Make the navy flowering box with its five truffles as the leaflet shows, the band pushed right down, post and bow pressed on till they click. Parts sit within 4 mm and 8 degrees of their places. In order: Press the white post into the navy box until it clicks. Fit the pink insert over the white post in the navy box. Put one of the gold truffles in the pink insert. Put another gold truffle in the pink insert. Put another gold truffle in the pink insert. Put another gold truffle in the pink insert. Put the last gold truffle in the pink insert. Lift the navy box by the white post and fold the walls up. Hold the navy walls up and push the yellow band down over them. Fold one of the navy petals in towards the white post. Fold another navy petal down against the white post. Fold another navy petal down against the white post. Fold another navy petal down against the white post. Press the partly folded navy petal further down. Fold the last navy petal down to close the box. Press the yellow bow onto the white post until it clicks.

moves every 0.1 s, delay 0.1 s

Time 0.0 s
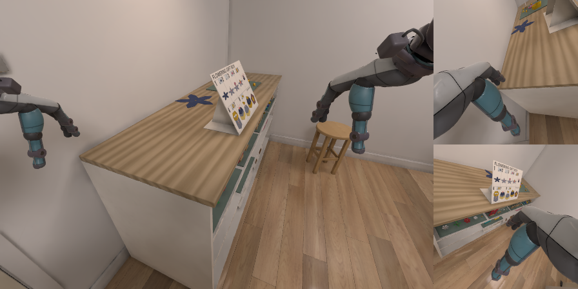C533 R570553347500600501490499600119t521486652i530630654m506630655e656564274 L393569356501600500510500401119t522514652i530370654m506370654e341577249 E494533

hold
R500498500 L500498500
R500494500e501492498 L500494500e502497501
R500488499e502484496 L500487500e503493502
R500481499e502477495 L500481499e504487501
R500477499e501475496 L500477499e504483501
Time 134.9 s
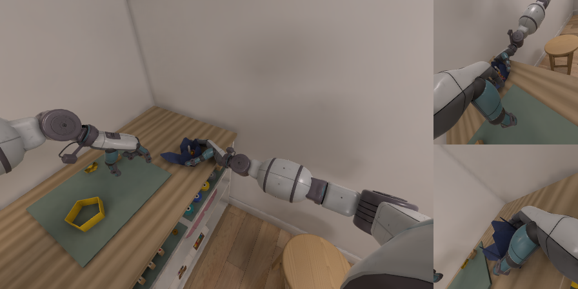C544 R468654395402518491492505600102t521494653i530621655m506613655e613624307 L422629357499600502414500449062t521498653i521386655m509446593e346548248 E476544

L448500456498527500500t500509500i500491499e488506466
L448501455498527500500e491505471
L452504459498524500500e493504475
L458511465499521500500e495504481
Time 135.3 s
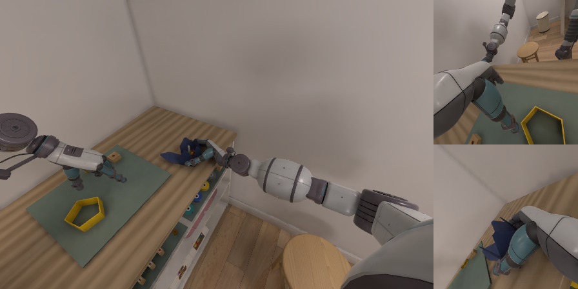C544 R468654395402518491492505600102t521494653i530621655m506613655e613623307 L403629341499600502402500479079t521509653i521374654m509446593e340551233 E476544

L470521474498515500500
L481525484498510501500
L490525492498505501500
L496521496
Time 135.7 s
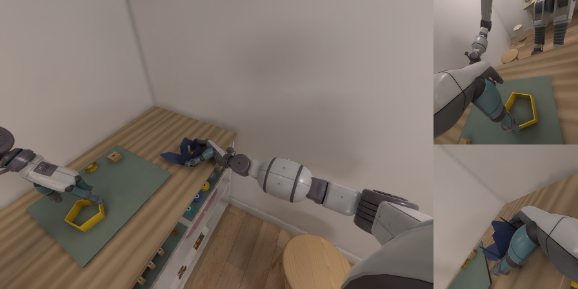C544 R468653395402518491492505600102t521494653i530621655m506613655e613623307 L388636328500600502400500505081t521510653i521373654m509446593e339554227 E476544

L499512499
L500505500
L500501500
hold
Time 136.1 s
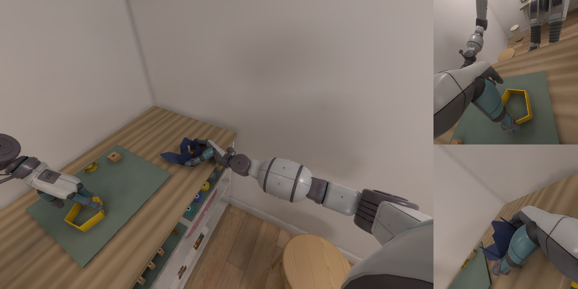C544 R468653395402518491492505600102t521494653i530621655m506613655e613623307 L386642327500600501400500507081t521510653i521373654m509446593e339556228 E476544

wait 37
Lt501501500i501500500m499500502
Li504499500m499498516
Lt500502500i508498500m498484541
Lt500502499i508497500m499447556
Li508498500m501435543
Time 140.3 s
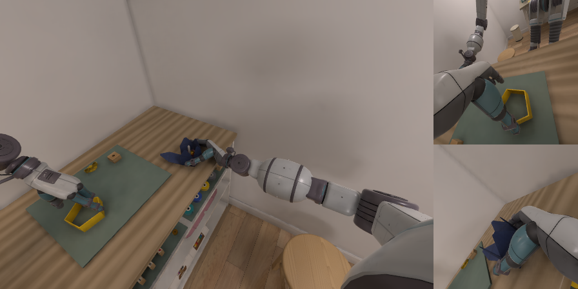C544 R468653395402518491492505600102t521494653i530621655m506613655e613623307 L386642327500600501400499507083t522512652i525372654m508444611e339556228 E476544

Li505499500m502444520
Lm502469502
Lm501486500
hold
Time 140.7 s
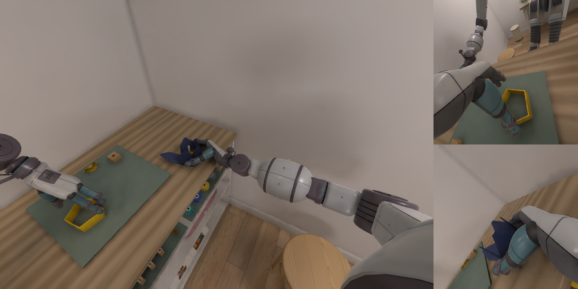C544 R468653395402518491492505600102t521494653i530621655m506613655e613623307 L386642327500600501400499507119t522514652i533370654m509376655e339556228 E476544

Lt500497501m500501500
L500502500t500494502i500504501m500505500
L500505500t500494501i500505501
L500511500i500505500m500505500e501501503
